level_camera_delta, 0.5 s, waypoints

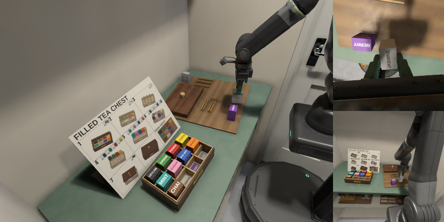R 298 533 754, 0 100 0, 25 0 97, 33. Base. Camera 667, -7 64 77, 99 11 0

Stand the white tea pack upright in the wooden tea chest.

R435443411500549499467 B500500500
